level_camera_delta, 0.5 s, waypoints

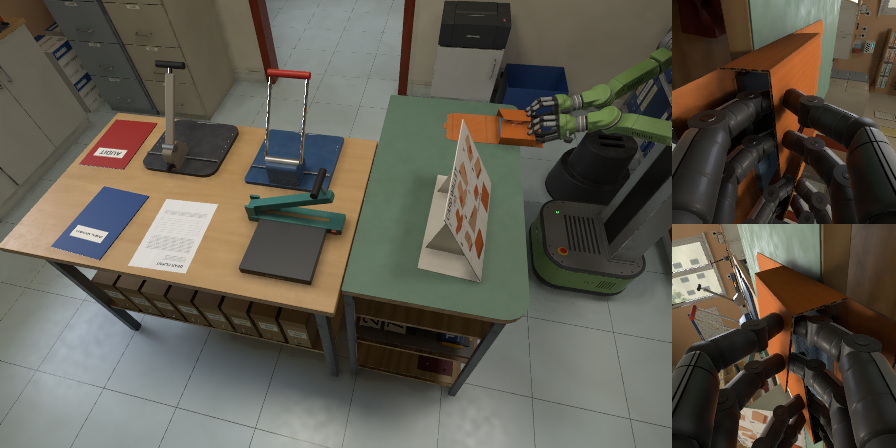R 720 1028 1306, -95 30 7, 29 94 -19, 0, tips 18 -6 146, 18 7 146, -18 7 147, -18 -6 147. L 700 1036 1208, -88 38 28, -36 -92 12, 0, tips 18 5 146, 18 -7 147, -18 -7 147, -18 5 145. Base. Camera 1075, -5 79 61, 100 6 0

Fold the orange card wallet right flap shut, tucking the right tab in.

R500501503505500495500t500510495i500483491m500482491r500516493 L500501501500500499500t500479489i500534477m500534476r500476487 B500500500
